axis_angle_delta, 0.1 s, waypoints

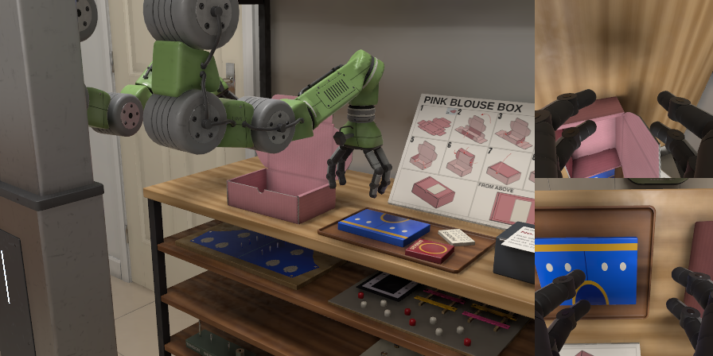R 529 -225 880, 1 1 -100, -2 100 1, 88, tips 18 -47 147, 18 57 147, -18 55 147, -18 -46 147. L 558 220 956, 33 -20 -92, 94 4 33, 62, tips 19 42 147, 18 -37 147, -18 -38 147, -18 38 147. Base. Camera -553 -923 1266, 72 64 -28, 67 -75 -1

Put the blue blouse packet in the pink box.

right position: 1.1 -4.5 -1.6; rotation: -0.75 0.22 -0.63 0.7; gripper: 12.0; thumb: 0.0 -1.8 0.0; index: 0.0 1.8 -0.1; middle: 0.0 1.8 -0.1; ring: 0.0 -1.8 0.0
left position: 0.0 0.1 0.1; rotation: -0.04 -0.49 -0.87 0.7; gripper: 5.8; thumb: 0.0 -0.2 -0.1; index: 0.0 0.5 -0.1; middle: 0.0 0.5 -0.1; ring: 0.0 -0.5 0.0
